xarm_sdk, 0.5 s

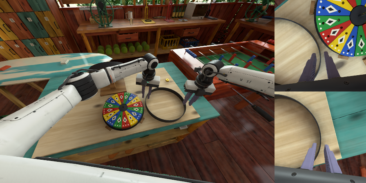R 515 -269 71, 0 0 -100, -9 -100 0, 25. L 538 -3 70, 0 0 -100, 9 100 0, 25. Base. Head 7 49. Camera 147 10 558, 65 8 -75, 12 -99 0
right.set_servo_cartesian([515.0, -268.8, 70.7, -179.9, -0.2, -4.9])
right.set_gripper_position(163)
left.set_servo_cartesian([537.9, -3.1, 70.3, 179.8, -0.1, 175.0])
left.set_gripper_position(166)
base.move(0.0, 0.0, 0.0)
head.move(6.9, 48.8)

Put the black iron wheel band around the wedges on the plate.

right.set_servo_cartesian([515.4, -269.4, 50.5, -179.9, 0.2, -5.0])
left.set_servo_cartesian([537.5, -4.0, 49.7, 179.9, -0.1, 175.4])
